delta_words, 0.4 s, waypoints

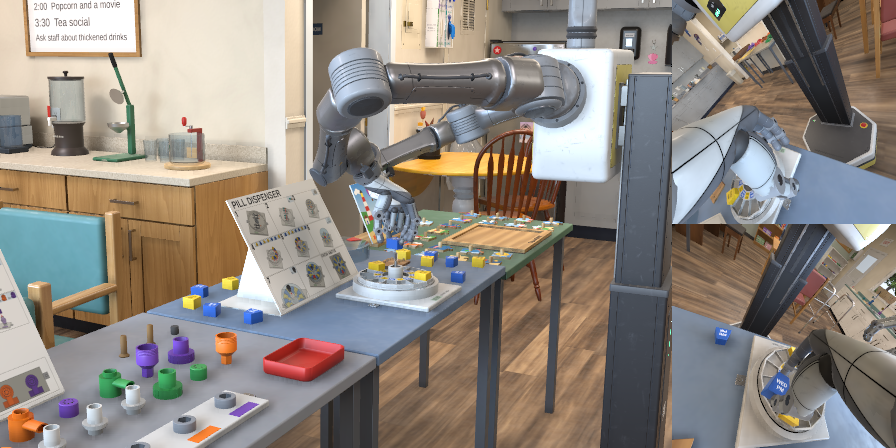R 163 474 2185, 0 100 1, 62 0 -79, 18, tips 15 26 134, 17 72 136, 7 48 67, -11 47 60. L 136 399 1860, 0 100 0, -93 0 -37, 53, tips 13 -16 134, 25 -86 136, 7 -86 136, -11 -86 131. Base. Camera 600, 0 20 98, 100 0 0

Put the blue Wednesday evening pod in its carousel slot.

R left 17 down 21 near 27 cw 27 close 15t501511498i501489497m500500500r500500500 L right 0 open 1t500500500i500500500m500500500r500500500 B500500500
